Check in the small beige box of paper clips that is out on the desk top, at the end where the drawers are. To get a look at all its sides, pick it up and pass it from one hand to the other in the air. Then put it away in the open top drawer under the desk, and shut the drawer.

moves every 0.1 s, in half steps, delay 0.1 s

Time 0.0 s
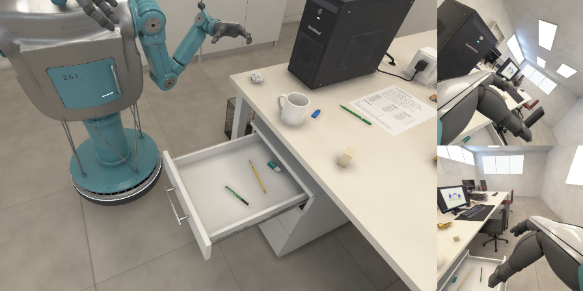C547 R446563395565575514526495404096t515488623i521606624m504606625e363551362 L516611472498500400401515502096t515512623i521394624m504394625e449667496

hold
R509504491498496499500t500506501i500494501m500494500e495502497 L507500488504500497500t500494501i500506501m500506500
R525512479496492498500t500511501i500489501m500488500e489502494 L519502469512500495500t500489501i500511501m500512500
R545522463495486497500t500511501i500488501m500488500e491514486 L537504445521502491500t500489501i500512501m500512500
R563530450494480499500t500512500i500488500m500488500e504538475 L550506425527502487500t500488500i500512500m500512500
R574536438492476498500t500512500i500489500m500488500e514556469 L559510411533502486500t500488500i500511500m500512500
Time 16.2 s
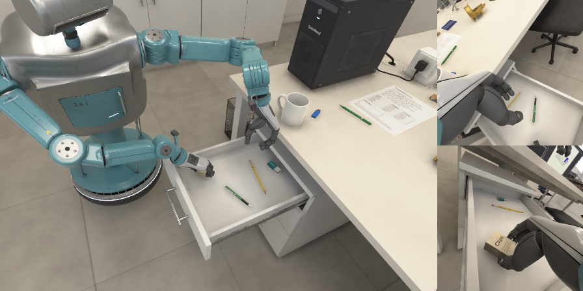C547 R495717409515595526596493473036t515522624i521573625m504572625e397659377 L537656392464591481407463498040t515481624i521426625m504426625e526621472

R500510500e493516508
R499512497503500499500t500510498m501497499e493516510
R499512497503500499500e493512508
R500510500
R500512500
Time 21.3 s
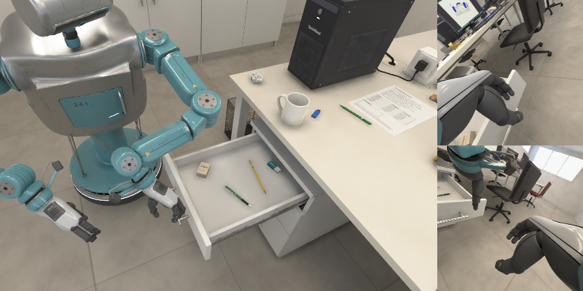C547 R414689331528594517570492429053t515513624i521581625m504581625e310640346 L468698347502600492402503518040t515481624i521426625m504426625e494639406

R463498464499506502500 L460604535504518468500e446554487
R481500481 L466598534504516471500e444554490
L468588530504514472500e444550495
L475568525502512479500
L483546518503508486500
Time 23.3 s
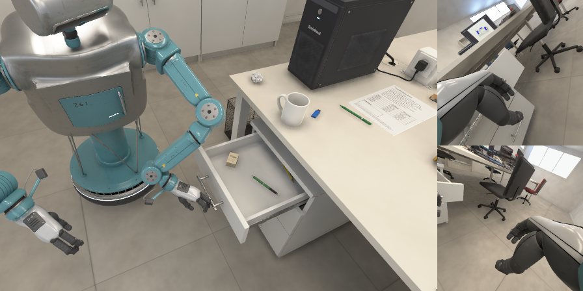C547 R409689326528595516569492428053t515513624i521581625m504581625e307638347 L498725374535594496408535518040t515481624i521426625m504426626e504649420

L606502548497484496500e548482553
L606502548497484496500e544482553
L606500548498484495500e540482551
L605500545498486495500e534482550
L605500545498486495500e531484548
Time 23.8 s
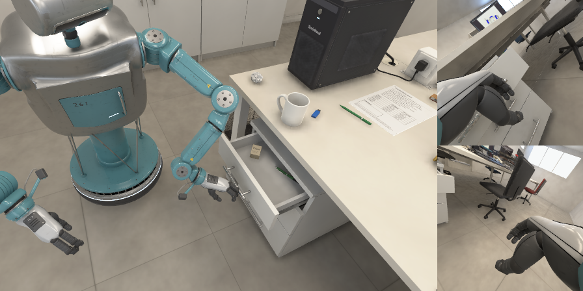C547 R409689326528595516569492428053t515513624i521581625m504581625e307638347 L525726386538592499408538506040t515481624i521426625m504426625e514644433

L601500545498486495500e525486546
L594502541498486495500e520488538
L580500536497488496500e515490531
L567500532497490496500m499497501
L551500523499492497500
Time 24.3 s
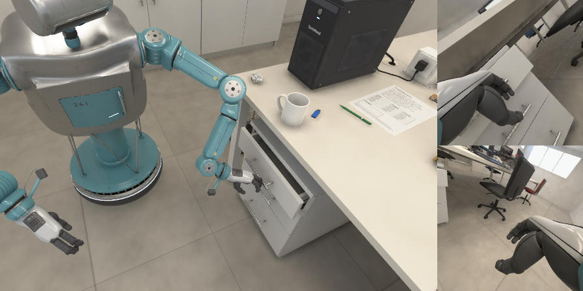C547 R409688326528595516569492428053t515513624i521581625m504581625e307638347 L545726395541591502409541497040t515481624i521426625m504425625e519642441

L538500518498494499500
L521500511
L507500504500498500500m500499500
Lm501502499
hold
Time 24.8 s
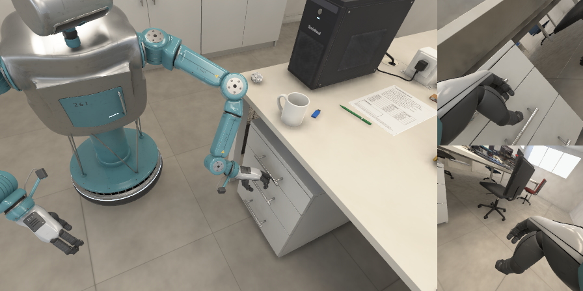C547 R409688326528595516569492428053t515513624i521581625m504581625e307638347 L551726398542591503410542493041t515481624i521426625m503423626e520641444

Lm501502500
L500500500
Lm500501500
hold
hold
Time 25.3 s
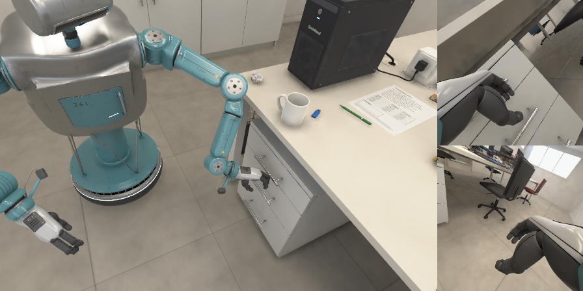C547 R409688326528595516569492428053t515513624i521581625m504581625e307638347 L551726398542591503410542493040t515481624i521426625m504426625e520641444

L489498494
L475494487t500501500i500499500m500499500
L459484480t500503500i500496500m500496500
L446472473t500501500i500499500m500499500e494492477
L448460474t500506500i500494500m500494500e497484476
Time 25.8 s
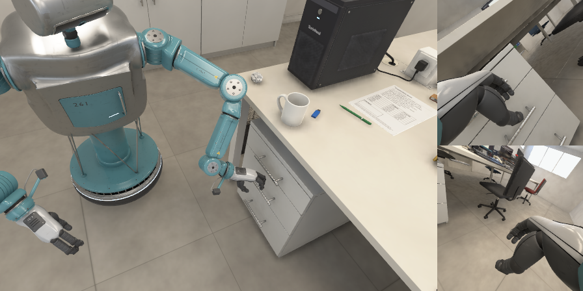C547 R409689326528595516569492428053t515513624i521581625m504581625e307638347 L545723395542591503410542493043t515482624i521424625m504424625e519642443

L455454478t500501500i500499500m500499500
L467460485t500506500i500494500m500494500
L479468489t500507500i500493500m500493500
L488482493
hold
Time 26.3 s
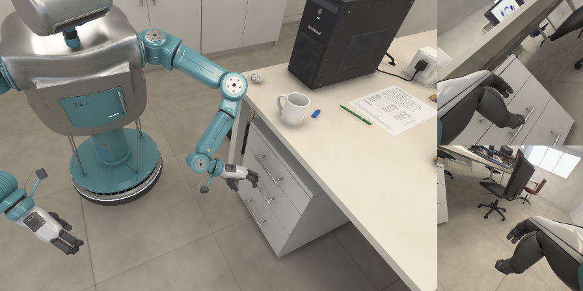C547 R409688326528595516569492428053t515513624i521581625m504581625e307638347 L536714390542591503410542493057t515489625i521417625m504417625e519638439

Lm500499500
hold
hold
hold
hold
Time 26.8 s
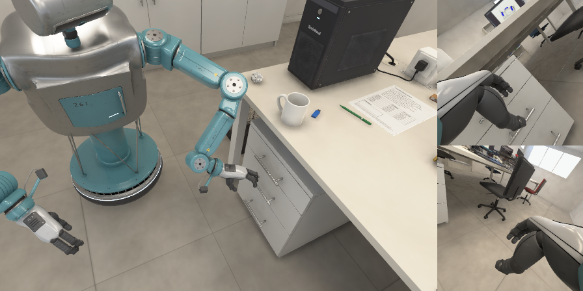C547 R409688326528595516569492428053t515513624i521581625m504581625e307638347 L536713390542591503410542493062t515492624i521414625m504414625e519638439

hold
hold
hold
hold
hold
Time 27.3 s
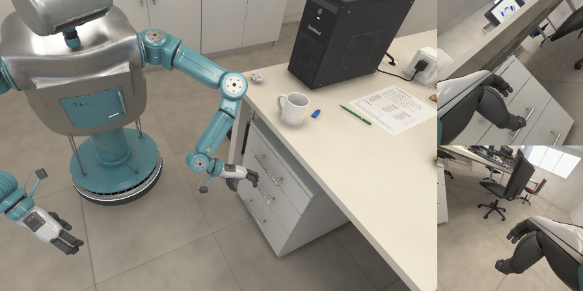C547 R409688326528595516569492428053t515513624i521581625m504581625e307638347 L536713390542591503410542493062t515492624i521414625m504414625e519638439

done
